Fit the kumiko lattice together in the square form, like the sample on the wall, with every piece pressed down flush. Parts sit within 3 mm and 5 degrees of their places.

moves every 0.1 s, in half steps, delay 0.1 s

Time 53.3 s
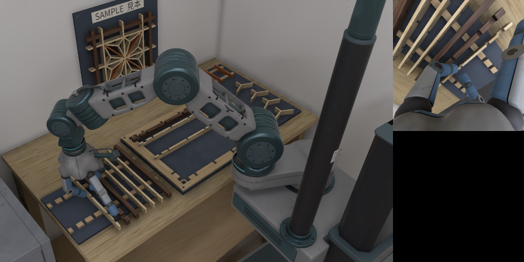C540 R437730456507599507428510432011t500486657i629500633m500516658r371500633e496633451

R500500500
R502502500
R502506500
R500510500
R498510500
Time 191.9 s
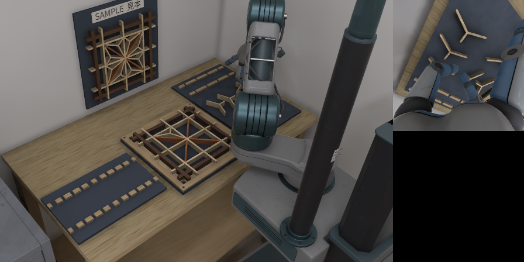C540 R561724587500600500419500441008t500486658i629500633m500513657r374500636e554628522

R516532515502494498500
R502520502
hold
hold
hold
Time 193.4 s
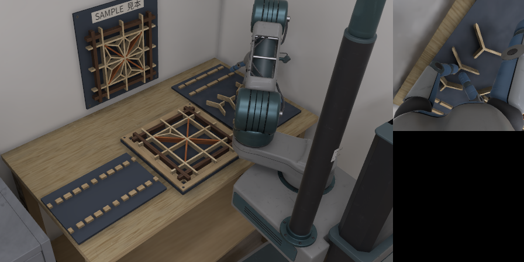C540 R566733591500600500422500437008t500486658i629500633m500513657r374500636e557632529

R500510500
R500508500
hold
hold
Rt500502500m500498500
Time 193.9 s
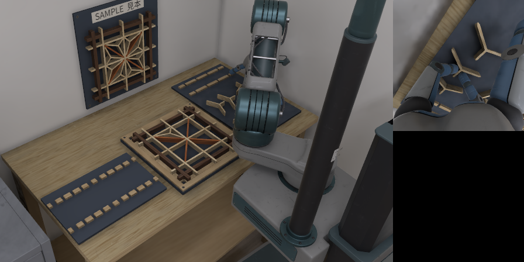C540 R566736591500600500422500437008t500486658i629500633m500513657r374500636e557633530

Rt500504500m500494499
hold
hold
Rt500503500m500495499
Rt500504499m500493497
Rt500505498m500491496
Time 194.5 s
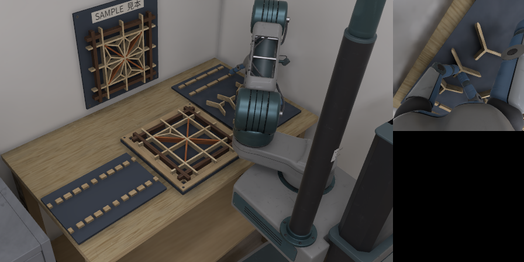C540 R566736591500600500422500437001t500489658i629500633m500510658r374500636e557633530

Rt500506497m500490494
Rt500506496
Rt500507495
hold
hold
hold
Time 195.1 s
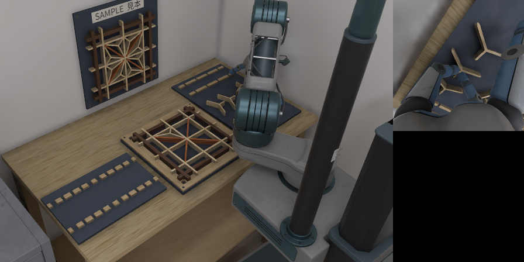C540 R566736591500600500422500437000t500490657i629500633m500509657r374500636e557633530

R500486500
R498470500500502500500
R495452493500506502500
R489442484502510502500
R471450458504516501500
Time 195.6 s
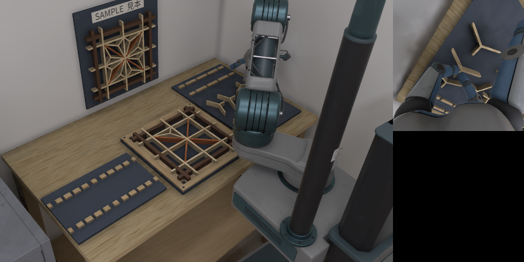C540 R566728590500600501420500439000t500490657i629500633m500509657r374500636e556631528

R451468430504522501500
R440484416504526501500e466468417
R440494414504526501500e467476413
R440498416502524500500
R438500416502524500500
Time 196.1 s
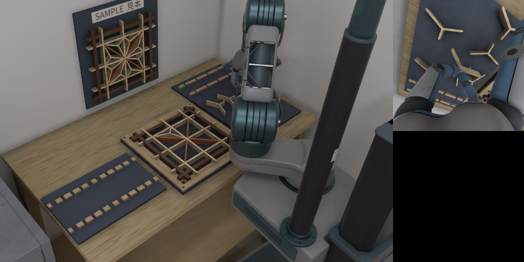C540 R552722572499600506409502458000t500490657i629500633m500509657r374500636e549622508

R438500416504526501500
R440500414504526501500
R440500414504524499500
R440500414502524498500
R438500414502524500500
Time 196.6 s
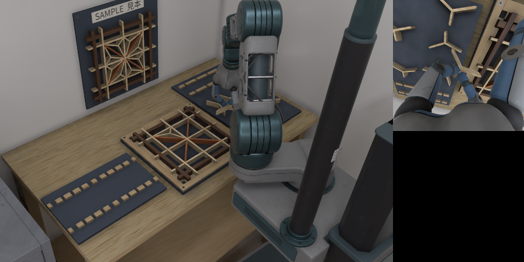C540 R536722549501600510402503480000t500490657i629500633m500509657r374500636e543616487

R438500416504526501500
R439504418504524499500
R447508423502520498500
R462520449500514498500
R480528474
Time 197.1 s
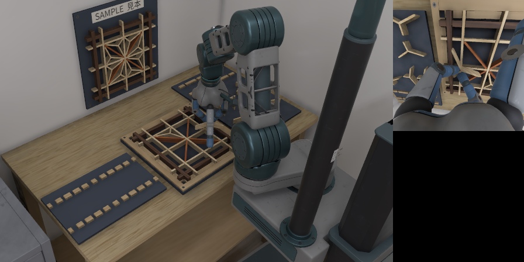C540 R520723528504599513400504501000t500490657i629500633m500509657r374500636e539613469

R494520491498502500500
hold
hold
hold
R500502502
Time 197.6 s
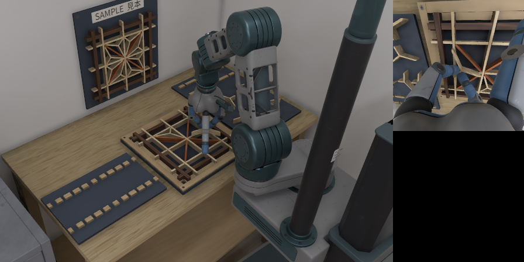C540 R519727526505599512400505503000t500490657i629500633m500509657r374500636e538614469

hold
hold
R500500500502500502500
R502504500
R502508500502502502500
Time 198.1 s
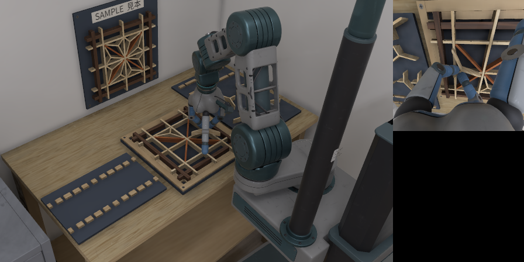C540 R519727526504599513400504503000t500490657i629500633m500509657r374500636e538614470

R502508500502502502500
R502508500
R500508500
R498508500500498502500
R492504499
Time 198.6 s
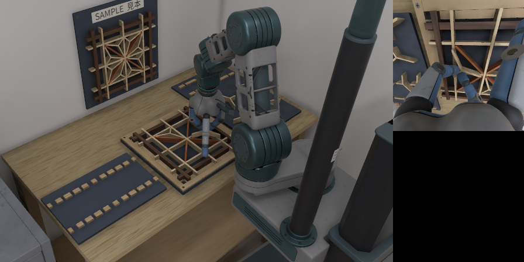C540 R519729527503599513400502504000t500490657i629500633m500509657r374500636e538614470

R490502498500496500500
R490500498500494498500
R494504499500496500500
R498506500
R504506499500504502500
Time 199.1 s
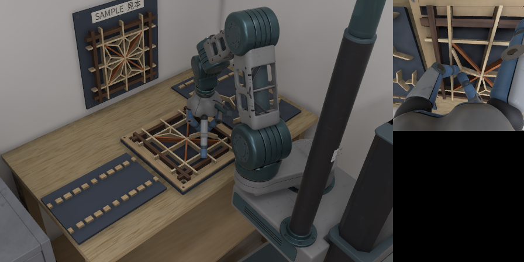C540 R517730526502599513400502501000t500490657i629500633m500509657r374500636e537614471

R507502497498506502500
R506502499493506503500
R503504505489502504500
R503506507487500506500
R501504506487500506500
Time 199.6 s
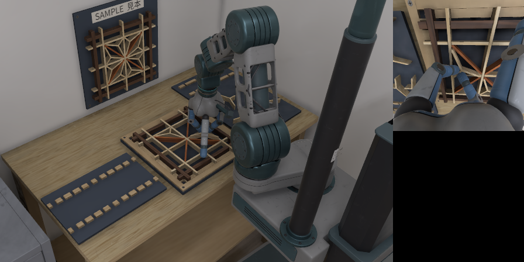C540 R518731526500600508400500504000t500490657i629500633m500509657r374500636e537615473

hold
hold
hold
hold
hold
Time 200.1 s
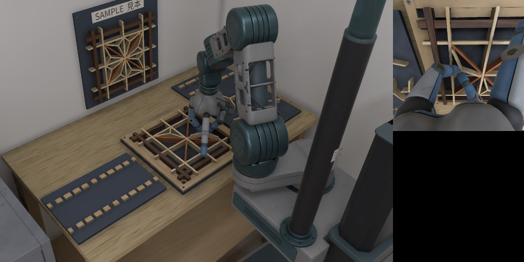C540 R518732527498600503400498504000t500490657i629500633m500509657r374500636e538615477

Rt500496500m500506500
Rt500494500
Rt500493500m500506500
Rt500497501m500504501
Rt500501501m500502501
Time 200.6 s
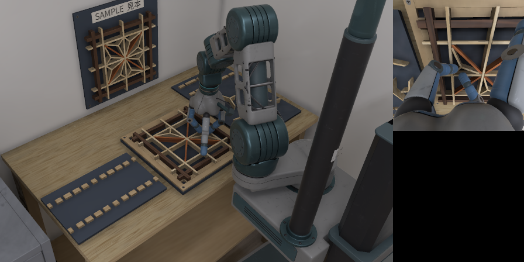C540 R518732527498600503400498504010t500485657i629500633m500514657r374500636e538615477

Rt500504501m500499500
Rt500506501m500498500
Rt500504500m500497500
Rt500500499m500496500
Rt500498499m500496500
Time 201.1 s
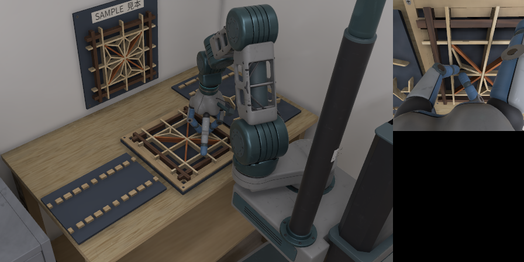C540 R518732527498600504400498504004t500490658i629500633m500513657r374500636e538615477

hold
Rm500500499
Rt500499500m500503500
R500498498498500500500
R501494492496498497500m500503501
